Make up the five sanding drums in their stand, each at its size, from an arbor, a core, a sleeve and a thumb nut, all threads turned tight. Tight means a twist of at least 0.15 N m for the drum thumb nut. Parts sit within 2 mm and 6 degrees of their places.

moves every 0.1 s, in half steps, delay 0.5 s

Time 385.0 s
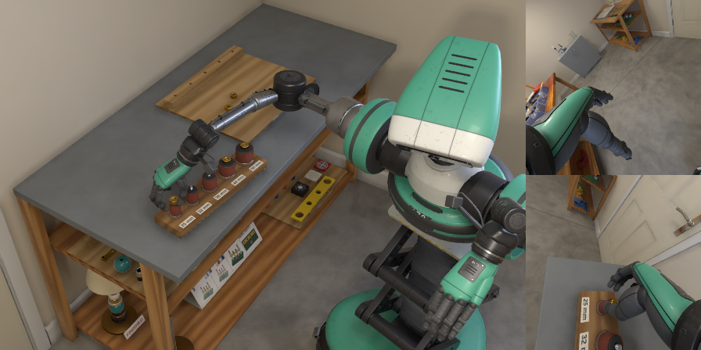C542 R442807564499600501409500459027t516526625i524568625m506568625r490540566l479539559e520766639 L592754442500600500571500570096t515512623i521394624m504394625r487393622l472396602e681750443

R499500552e524514521
R474502548
R461502533
R461502499
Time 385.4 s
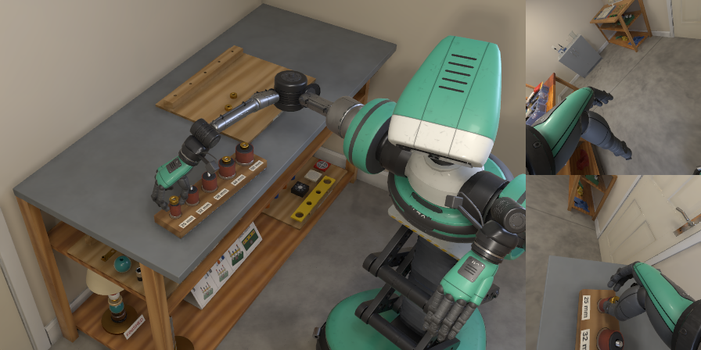C542 R444807565499600501409500459027t515526624i524568625m506568625r490540566l479539559e521766640 L591754442500600500571500570096t515512623i521394624m504394625r487393622l472396602e681750443

R476500465
R504498448
R527498450
R542498471
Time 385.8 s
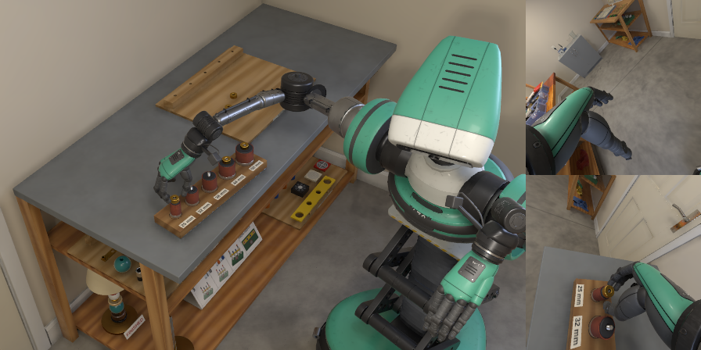C542 R443807573499600501409500459029t515526624i524570626m506569626r490540566l479539559e525770643 L592754442499600500571500570096t515512623i521394624m504394625r487393622l472396602e681750443

R538498499t506505500
R521500536t502502500
R498500553
R475502551t499500500
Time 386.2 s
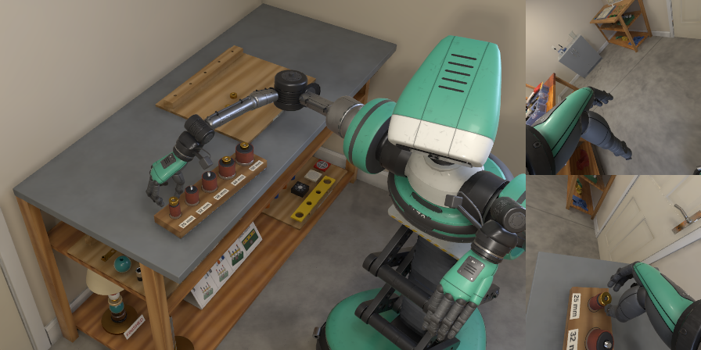C542 R440807568500600501409500459032t509521624i524568625m506568625r490540566l479539559e521766640 L591754442499600500571501570096t515512623i521394624m504394625r487393622l472396602e681750443

R461502533
R462502497
R476500465
R504498448
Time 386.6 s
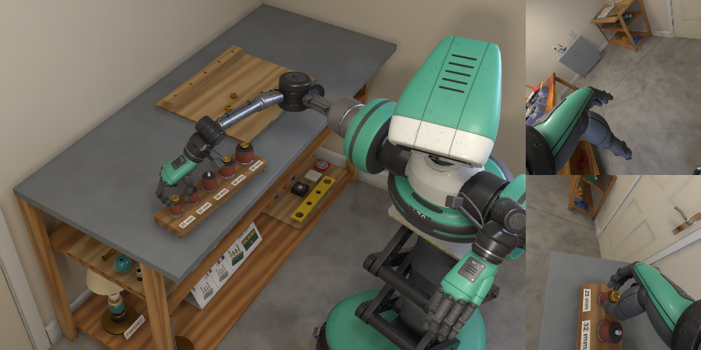C542 R446807569499600501409499458029t516526625i524568625m507572626r490540566l479539559e524769642 L592754442499600500571500570096t515512623i521394624m504394625r487393622l472396602e681750443

R527498450
R542498471t505503500
R540498500t507505499
R522500534t502502500e528520523
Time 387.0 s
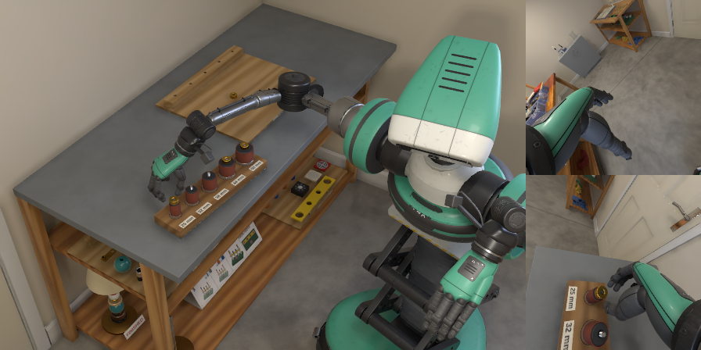C542 R439807572500600501409500459027t515526625i524568625m506568625r490540566l479539559e523769642 L591754442499600500571501570096t515512623i521394624m504394625r487393622l472396602e681750443

R498500553e526514522
R475502551
R461504533t499500500
R462502497
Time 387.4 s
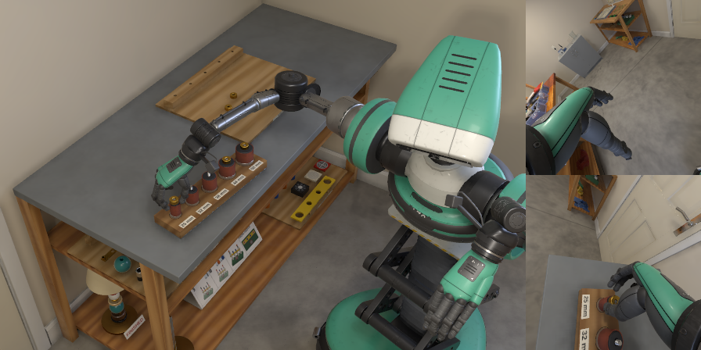C542 R444807565499600501409500459028t514525625i524568625m506568625r490540566l479539559e521767640 L592754442499600500571500570096t515512623i521394624m504394625r487393622l472396602e681750443

R476498465
R504498448
R527498450
R542498471t506503500
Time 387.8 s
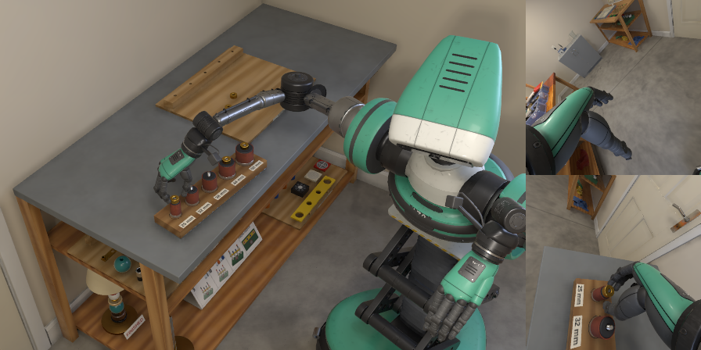C542 R443807573499600501409500459029t516526625i524571626m506569626r490540566l479539559e525770643 L592754442499600500571500570096t515512623i521394624m504394625r487393622l472396602e681750444

R539498501
R521502536
R498502553t500501500
R473502550t499500500
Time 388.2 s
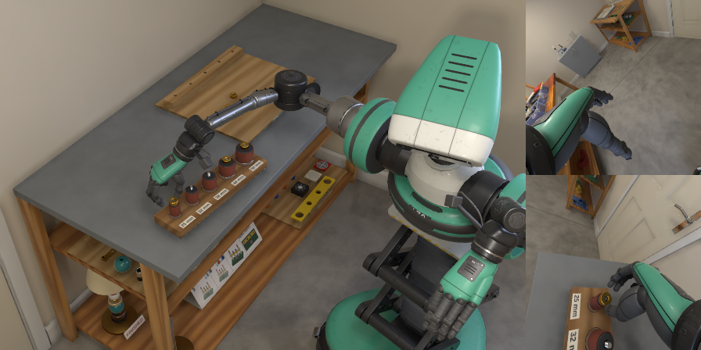C542 R440808568500600501409500459032t509521625i524568625m506568625r490540566l479539559e521766640 L591754442499600500571501570096t515512623i521394624m504394625r487393622l472396602e681750444

R461502533
R464500498
R476498465
R502498447
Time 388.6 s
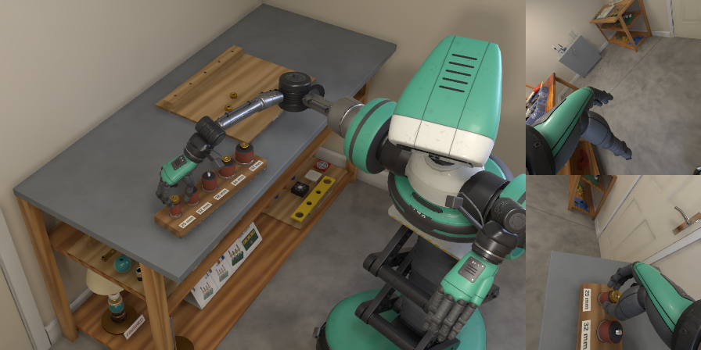C542 R446807569499600501409499458029t516525625i524568625m507572626r490540566l479539559e524769642 L592754442499600500571500570096t515512623i521394624m504394625r487393622l472396602e681750444

R527498450
R542500471t506503500
R540500500t507506499
R522500534t502502500
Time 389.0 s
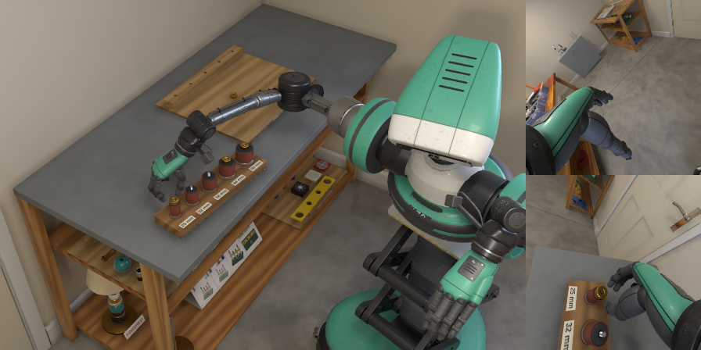C542 R439808572500600501409500459028t515526625i524568625m506568625r490540566l479539559e523769642 L591754442499600500571501570096t515512623i521394624m504394625r487393622l472396602e681750443

R499500554e526516522
R473502550
R461502533t499500500
R462500497
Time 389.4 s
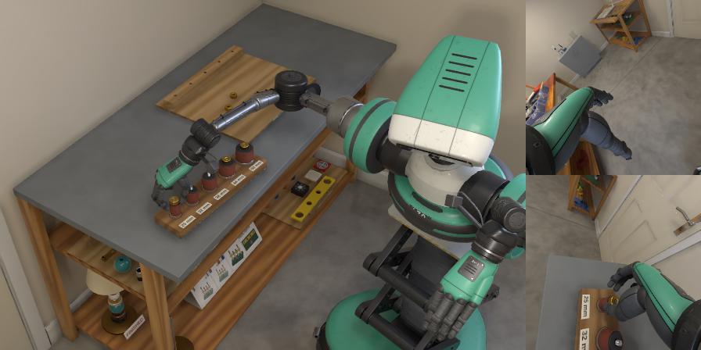C542 R444808565499600501409500459029t515524625i524568625m506568625r490540566l479539559e521767640 L592754442499600500571500570096t515512623i521394624m504394625r487393622l472396602e681750444

R476498465
R504498448
R527498450
R542498471t506503500
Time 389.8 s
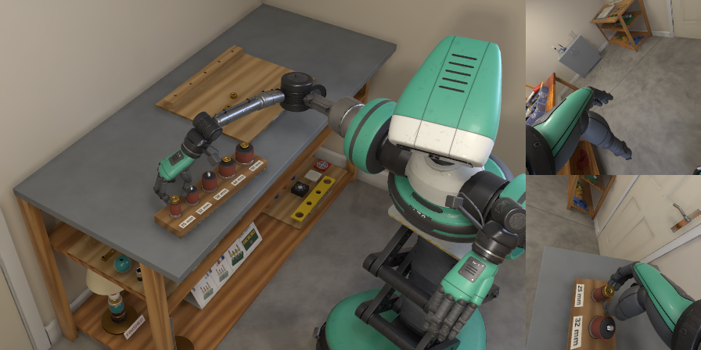C542 R443808573499600501409500459029t516525625i524570626m506569626r490540566l479539559e525770643 L592754442499600500571500570096t515512623i521394624m504394625r487393622l472396602e681750444

R541498498t510505500
R522500534t503502500
R498500553
R473502550t499500500
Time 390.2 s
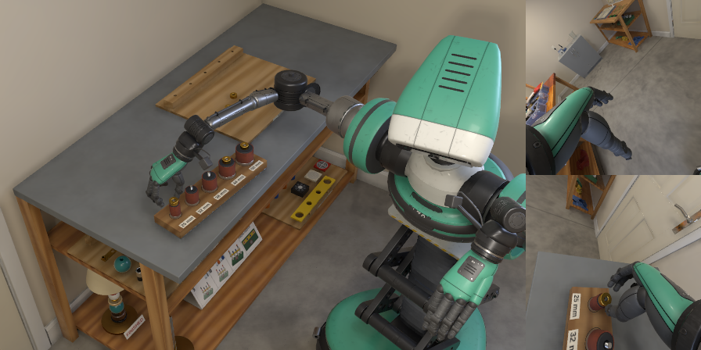C542 R440808568500600501409500459031t507522624i524568625m506568625r490540566l479539559e521766640 L591754442499600500571501570096t515512623i521394624m504394625r487393622l472396602e681750443

R461502533
R464500498
R476498465
R502498447
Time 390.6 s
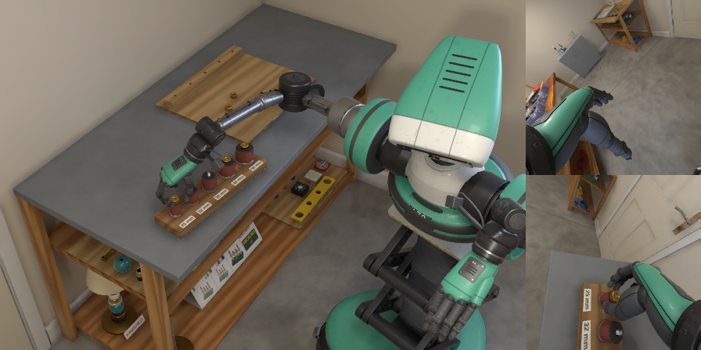C542 R446807569499600501409499458030t516525625i524568625m507572626r490540566l479539559e524769642 L592754442499600500571500570096t515512623i521394624m504394625r487393622l472396602e681750443

R527498450
R542498471
R540498500t507507499
R522500534t502502500
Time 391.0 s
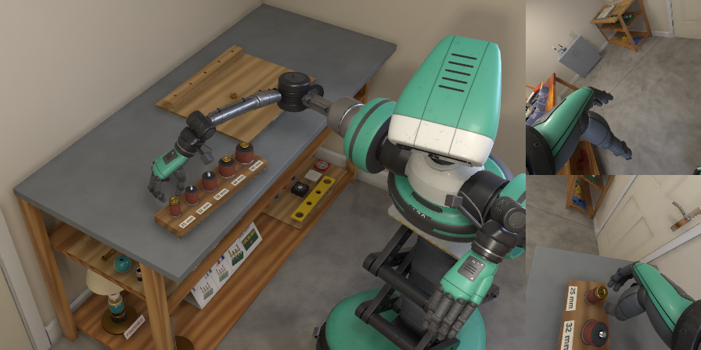C542 R439808572500600501409500459028t516525625i524568625m506568625r490540566l479539559e523769642 L591754442499600500571501570096t515512623i521394624m504394625r487393622l472396602e681750443

R498500553e526516522
R473500550t499499500
R463502533
R480500497m500498499
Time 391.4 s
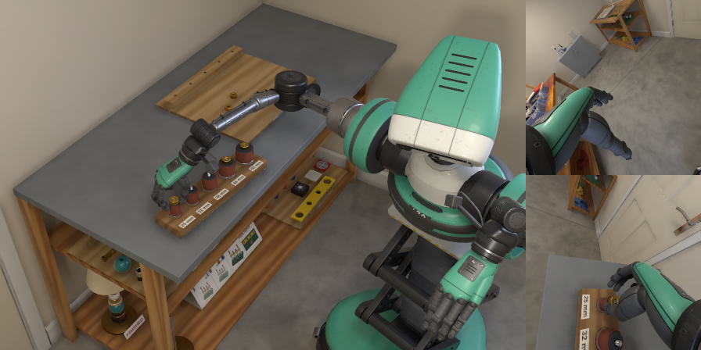C542 R444808565499600501409500459029t515524625i524568625m506568625r490540566l479539559e521767640 L592754442500600500571500570096t515512623i521394624m504394625r487393622l472396602e681750444

R504500468500498500500
R513498470500488500500
R507498488502476501500m500501500
R501498498500468500500
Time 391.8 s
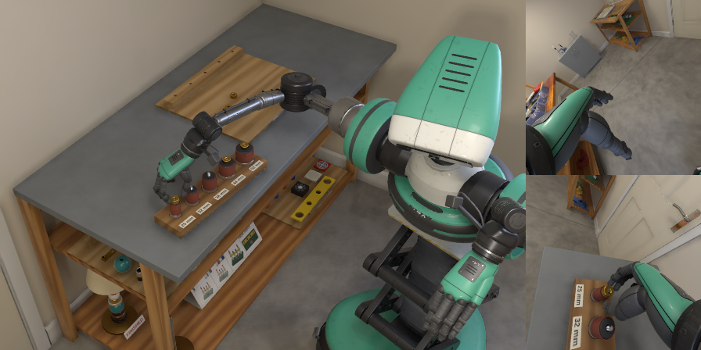C542 R442807573499600501409500459029t515525625i524570626m506569626r490540566l479539559e525770643 L592754442499600500571500570096t515512623i521394624m504394625r487393622l472396602e681750443

R499500502500466500500
R500500500500466500500
R500500500500470500500
R500500500500482500500
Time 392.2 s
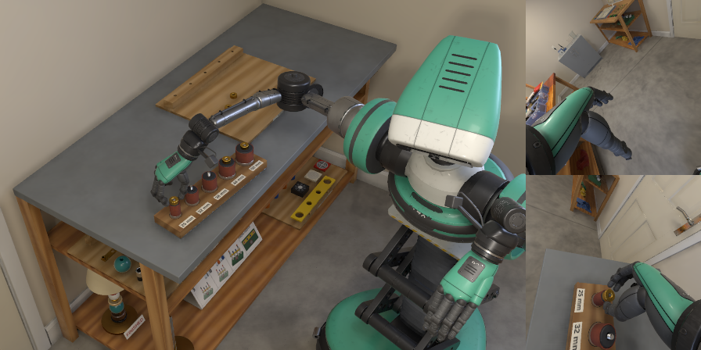C542 R442807569500600501411500454028t515525624i524568625m506568625r490540566l479539559e523768642 L592754442499600500571500570096t515512623i521394624m504394625r487393622l472396602e681750444

hold
hold
hold
hold
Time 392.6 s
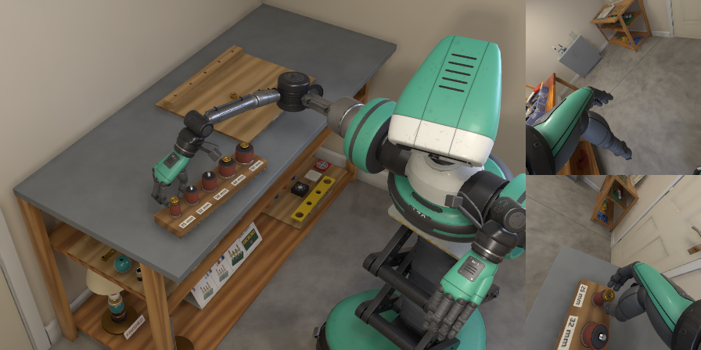C542 R442808569499600501425500434028t515525624i524568625m506569625r490540566l479539559e523768642 L591754442499600500571500570096t515512623i521394624m504394625r487393622l472396602e681750443

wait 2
R503500500t500505500i500495500m500496500
R504502501500500497500
R503502502i500495500m500496500
R502502501500502500500t500504500i500495500m500495500
R500502500500512500500t500499500i500499500
R502500501500526500500t500501500i500498500m500500499
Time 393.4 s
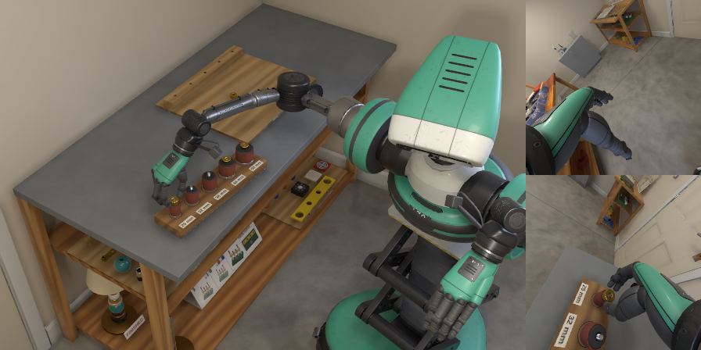C542 R442808569499600501428500430028t515525624i524568625m506569625r490540566l479539559e523768641 L592754442499600500571500570096t515512623i521394624m504394625r487393622l472396602e681750443

R502500501500534500500t501511497i499495498m500497498r500500499l500500499
R502500501500538500500t502521494i498491497m500493497r500500497l501500497
R500500500502540501500t503522492i498489496m499491496
R500498500502538501500m499490496r500500497
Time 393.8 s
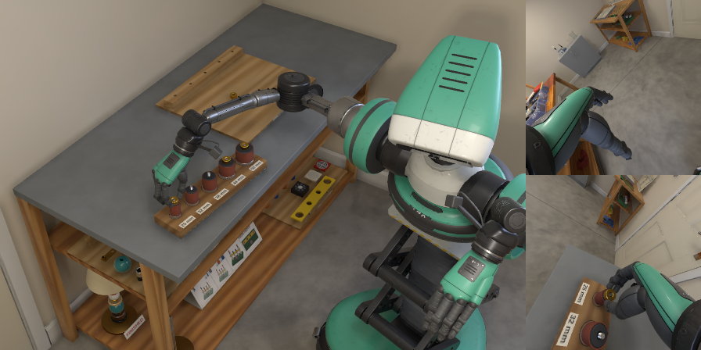C542 R443808569500600501427501431020t515529625i524563626m506564625r490540566l479539559e523768641 L592754442499600500571500570096t515512623i521394624m504394625r487393622l472396602e681750443

R500498500500536500500t503521493i498488496m499489496r500500497l501501497
R500498500500536500500t504521493
R502498501500534500500t505523492i498487496m500489496r500500497
R502498501500528500500t506524491m500488495r500500497l500500498
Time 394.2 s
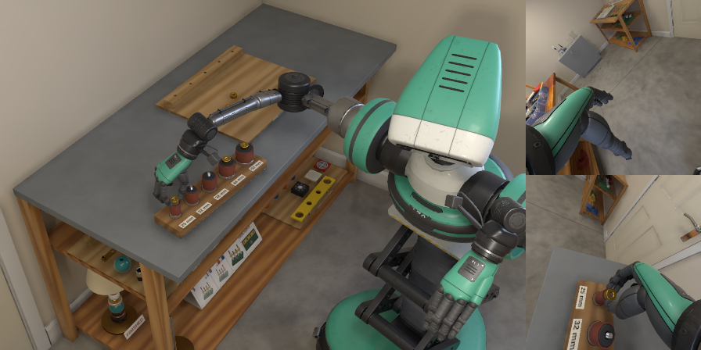C542 R443808570500600501413501451017t514531624i524562625m507564625r490540564l479539558e523769642 L592754442500600500571500570096t515512623i521394624m504394625r487393622l472396602e681750443

R500498503500518500500l500500498
Rr500501497
hold
Rt508524491l500501499
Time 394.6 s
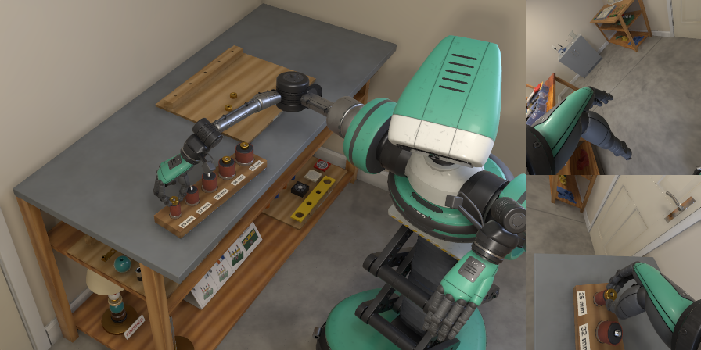C542 R443808569500600501403500475016t512531624i524562625m506563625r490540561l479540554e522768641 L592754442499600500571500570096t515512623i521394624m504394625r487393622l472396602e681750444

hold
Ri496488495r499501499
hold
Rt508524491i496487495r499501499l500501499
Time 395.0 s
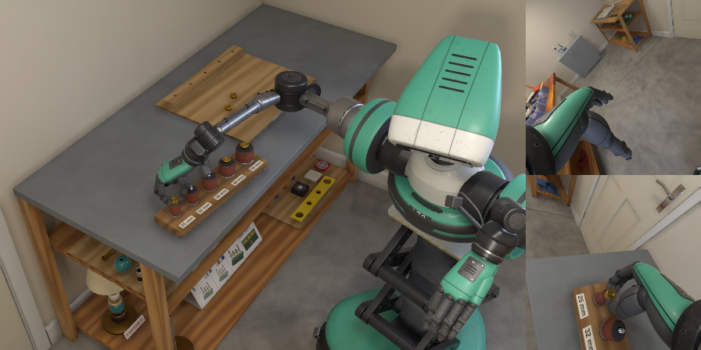C542 R443808569500600501401500485015t512532624i525561625m507563625r491540558l479540552e521767640 L591754442499600500571500570096t515512623i521394624m504394625r487393622l472396602e681750443

hold
R500498503500502500500
R500498503500514500500
R500498503500526500500
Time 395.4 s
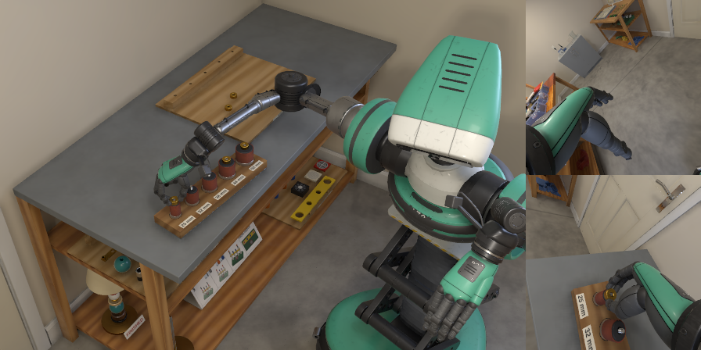C542 R443808569500600501401500485016t513532624i525561625m507563625r490541557l479541552e521767640 L591754442499600500571500570096t515512623i521394624m504394625r487393622l472396602e681750443

R500498503500532500500
R500498503500530500500
Rt509524491r500501500
R500498503501508498500
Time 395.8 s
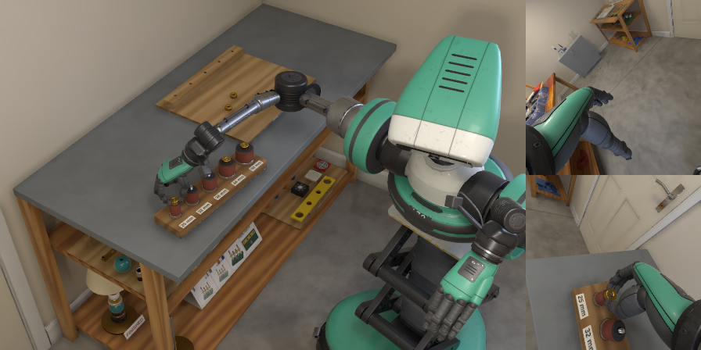C542 R443808569500600501401500487016t513532624i524562625m507563625r490542556l478542551e521767640 L591754442499600500571500570096t515512623i521394624m504394625r487393622l472396602e681750443

hold
hold
hold
R501498506500510500500t511524491
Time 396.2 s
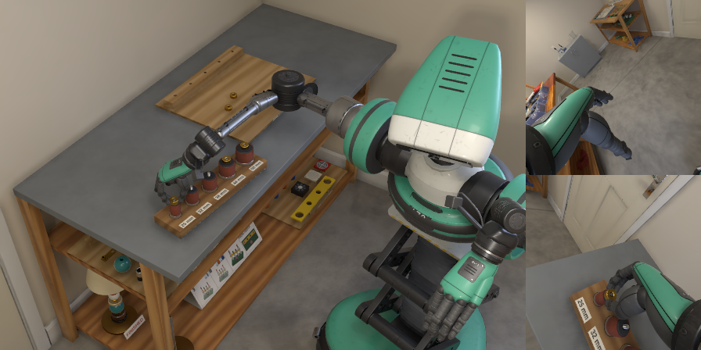C542 R443808569500600501400500506016t513532624i524562625m507563625r490542556l478542551e519765638 L591754442500600500571500570096t515512623i521394624m504394625r487393622l472396602e681750443

R501498506500520500500
R501498506500524500500
R501498506500522500500
hold
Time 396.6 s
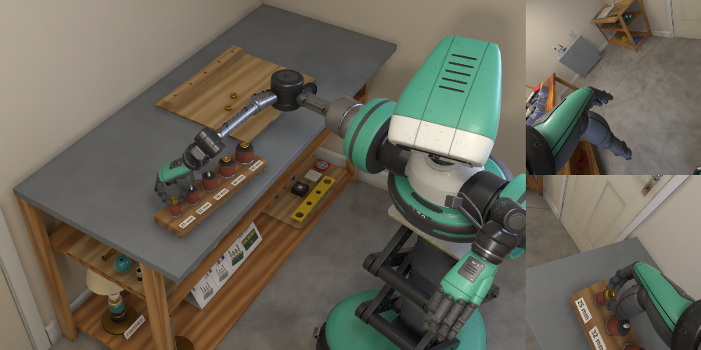C542 R443808569500600501400500508016t513531624i524562625m507563625r490543556l478542551e518764637 L591754442500600500571500570096t515512623i521394624m504394625r487393622l472396602e681750443

hold
hold
hold
hold
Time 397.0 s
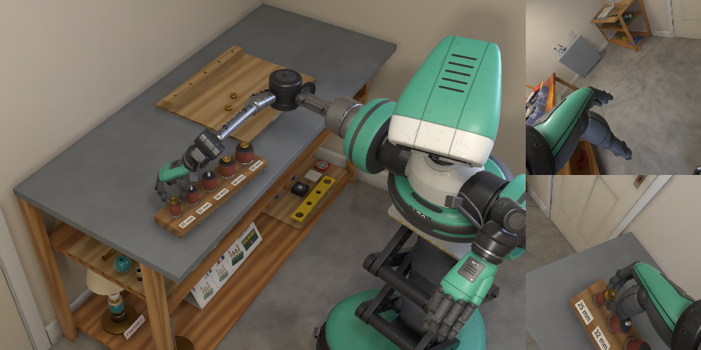C542 R443808569500600501402500519016t513531624i524562625m507563625r490543556l478542551e517763636 L591754442500600500571500570096t515512623i521394624m504394625r487393622l472396602e681750444

hold
R501498506500512500500t511525490m498487494
R501498506500522500500
R501498506501524498500
R501498506501522498500t512525490m500490496
R502498504500514500500
Ri497484494m501495498
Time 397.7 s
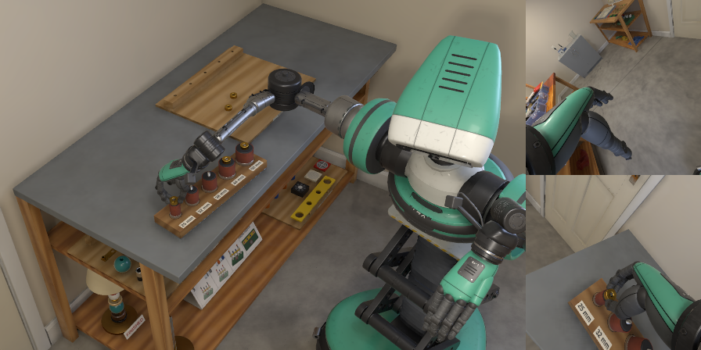C542 R443808569500600501403500523016t513531624i524562625m507563625r490543556l478542551e516762635 L591754442500600500571500570096t515512623i521394624m504394625r487393622l472396602e681750443

hold
hold
hold
hold
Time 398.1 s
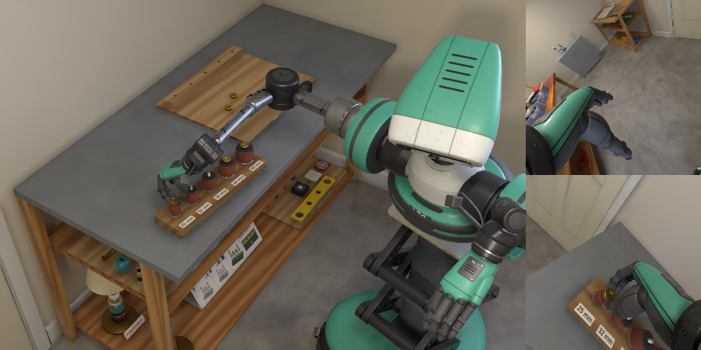C542 R443808570500600501407500537014t515531624i524563626m505558623r490543556l478542551e515760633 L591754442499600500571501570096t515512623i521394624m504394625r487393622l472396602e681750443

R499496494t507519494i498487496m500496499
R499494492t502507499i499496499m500499500
Rt500499500i500501500m500500499
Rt501499500i500502500m500501499
Rt502498500i500502500m500501500
R501496496t502498500i500502500m500502500
Rt501497500i500503500m500503500
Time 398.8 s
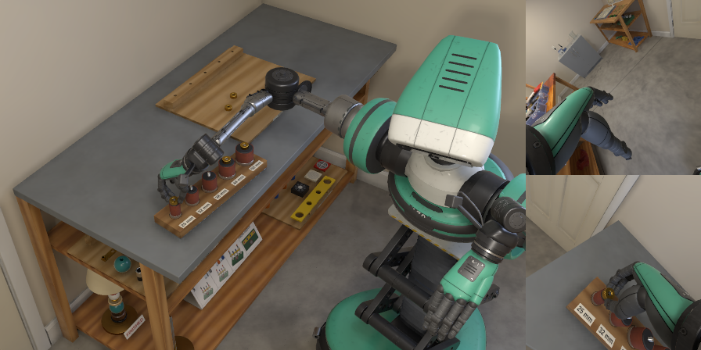C542 R443808570500600501408500538015t515531624i524564626m506559624r490543556l478542551e514760632 L591754442499600500571501570096t515512623i521394624m504394625r487393622l472396602e681750443

Rm500502499
hold
hold
hold
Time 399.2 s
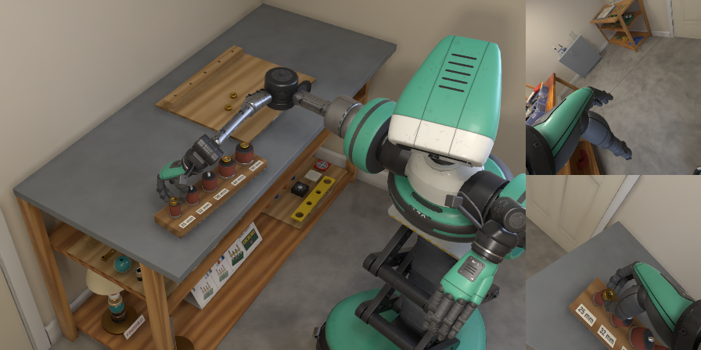C542 R443808569500600501408500538020t515529624i524566626m506562624r490543556l478542551e514759632 L592754442499600500571500570096t515512623i521394624m504394625r487393622l472396602e681750443

Rt500504500i499495500m501501502r500498510l501497509
R500500500t500506500i499493500m501498502
R499502502501492498500i499493499
R499504502501482498500t500505500i500493499m500495500
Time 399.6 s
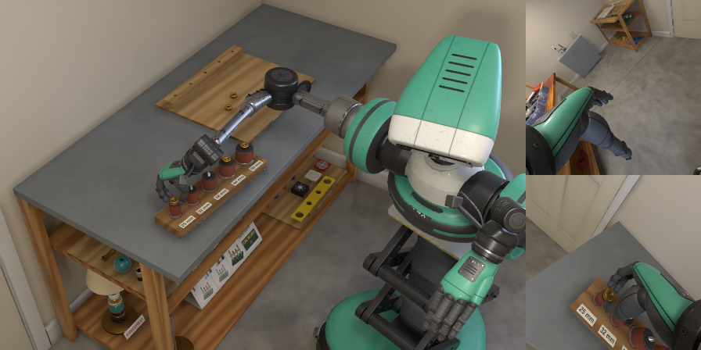C542 R443807569500600501408500538026t515526624i524569626m506565623r490543556l478542551e514759632 L592754442499600500571500570096t515512623i521394624m504394625r487393622l472396602e681750443

R499504502500476500500t500503499i500497499m500499499
R500502500500476500500t500508498i499495499m499498499r500500498l500501498
R500502500500478500500t501513496i499494498m499496498r500500497l501500497
R500502500500480500500
R502502501500488500500i499493498m500495498r500500497l501500497
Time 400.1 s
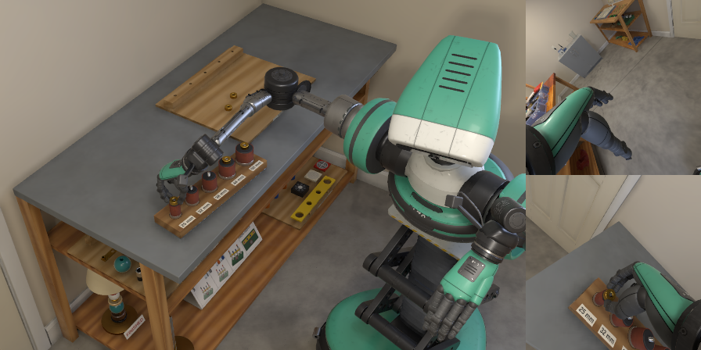C542 R443808569500600501407500536019t515530625i524564626m507565626r490541565l479539559e514759632 L592754442499600500571500570096t515512623i521394624m504394625r487393622l472396602e681750443

Rr500500497
Rt500512497l500500498
Rr500500497l500500498
hold
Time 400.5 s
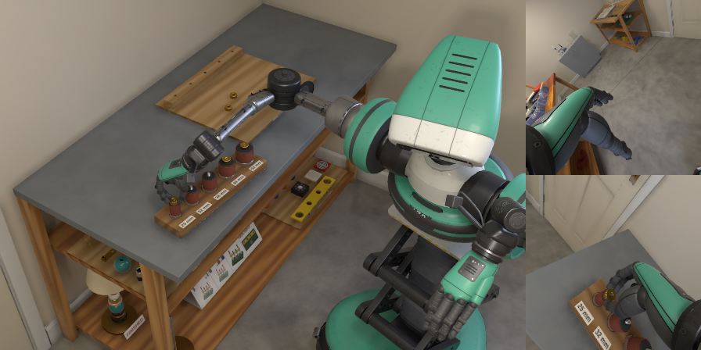C542 R443808569501600502402500521018t515530624i524563626m506564625r490541564l479539558e516762635 L592754442499600500571500570096t515512623i521394624m504394625r487393622l472396602e681750444

Rr500501497l500501498
Rt500509498i499494499m500496499
R499500502t500503500i500498500m500499500r500500501l501500500
Rt500499500i500501500m500501500l500499501
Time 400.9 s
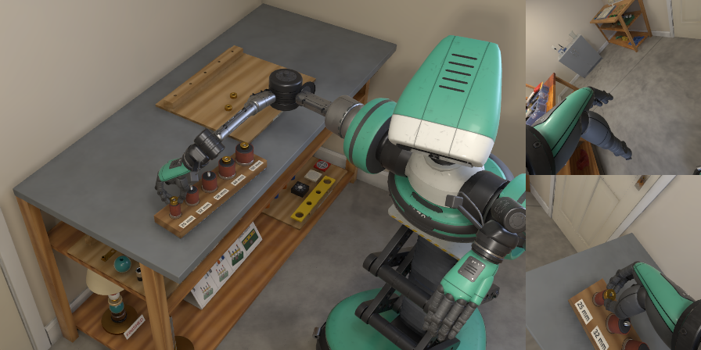C542 R443808569500600502401500516017t515531624i524563626m506563625r490540560l479539555e517763636 L592754442499600500571500570096t515512623i521394624m504394625r487393622l472396602e681750444

R500500500t500499500i500502500m500501500
R500500500t500499500i500502500m500502500
Rt500498500i500503500m500503500
R500494500t500494500i500506500m500506500r500500501l501500501
R501474506t500492499i500508499m500507500r500500502l501500502
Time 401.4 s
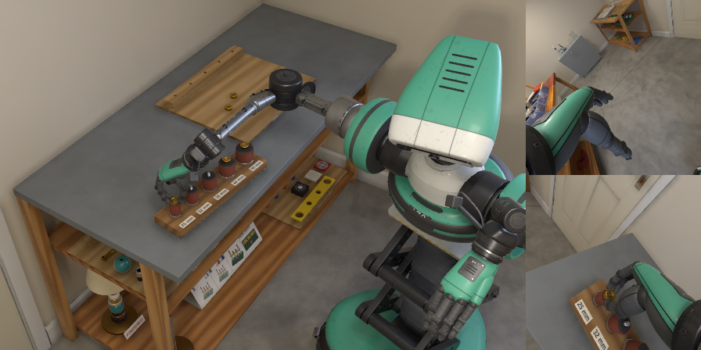C542 R443808569500600502401500516018t515530625i524563626m506564625r490541559l479540553e517763636 L592754442499600500571500570096t515512623i521394624m504394625r487393622l472396602e681750443

R504458515r500500504
R511466548500498500500l500500502e527524530
R519486584t500499500r500500503l500500502e550546547
R523500607r500500502e565558553
R525506611r500500502l500500502e572554551
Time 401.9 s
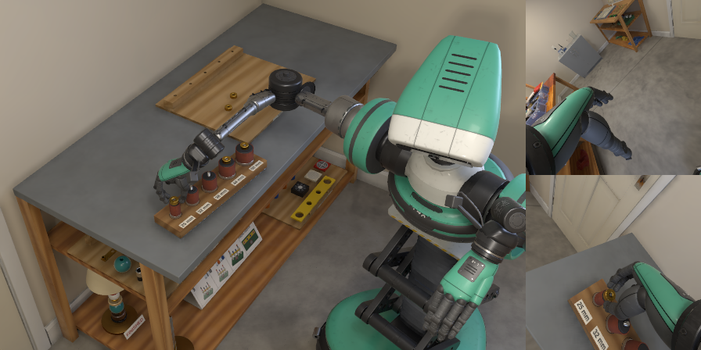C542 R443807569501600502401500516028t515525625i524568626m506569625r490541560l479539554e517763636 L591754442499600500571500570096t515512623i521394624m504394625r487393622l472396602e681750443

R525510611e573554542
R523510610500498500500l500500502e575548536
R523506607e571548525
R526510609e567540520
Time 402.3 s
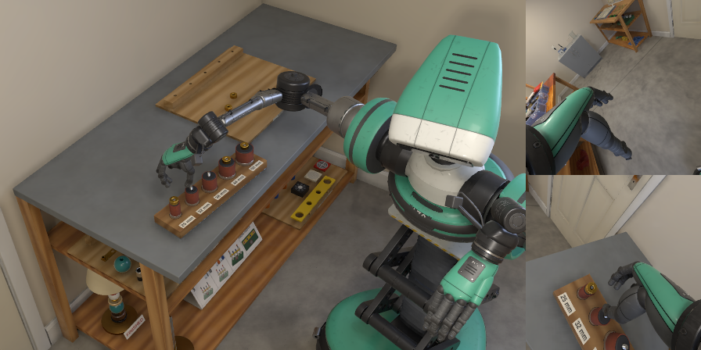C542 R445801581500600502401500515037t515521624i524573625m506573625r490540564l479539557e522767641 L591754442499600500571500570096t515512623i521394624m504394625r487393622l472396602e681749444

R526510609501500498500e565536516
R523510610e560528513
R522508608e556522509
R524508608500498500500e552520507
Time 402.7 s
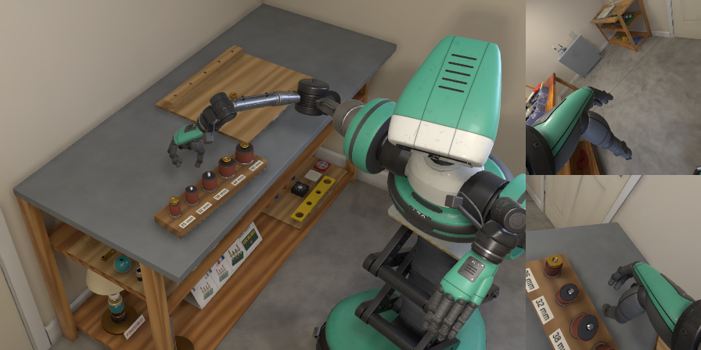C542 R450803604500600501401500514037t515521624i524573625m506573625r490541566l479539559e537779650 L591754442499600500571500570096t515512623i521394624m504394625r487393622l472396602e681750443

R526508609e546516505
R524508608
R523508610
R523508610
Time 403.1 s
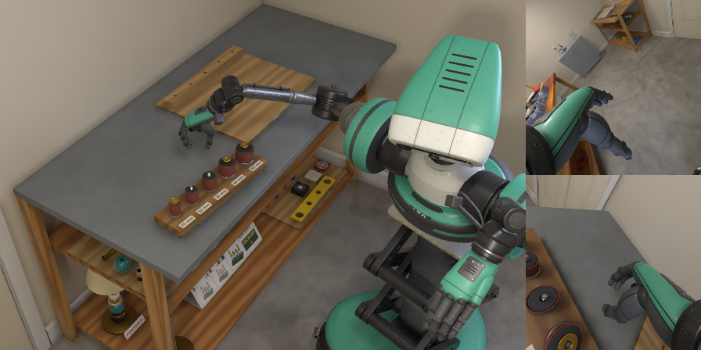C542 R455805627500600501401500514037t515521624i524573625m506573625r490541566l478539559e551786654 L591754442499600500571500570096t515512623i521394624m504394625r487393622l472396602e681750444

R524510608500498500500
R524508608
R524508608
R524508608
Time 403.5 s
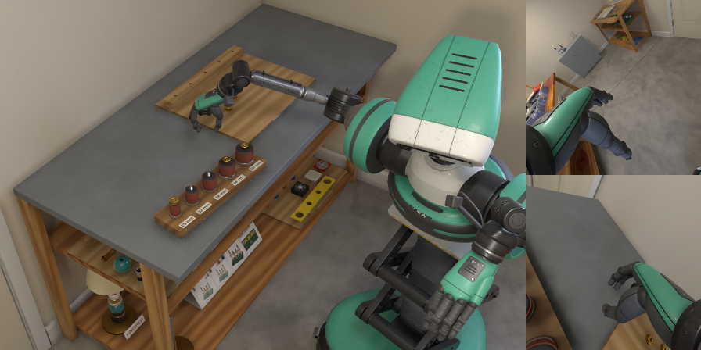C542 R460806649500600501401500513037t515521624i524573625m506573625r490541566l478539559e561790655 L592754442499600500571500570096t515512623i521394624m504394625r487393622l472396602e681750444

R523508610
R523508610
R524508608501498498500
R523508607
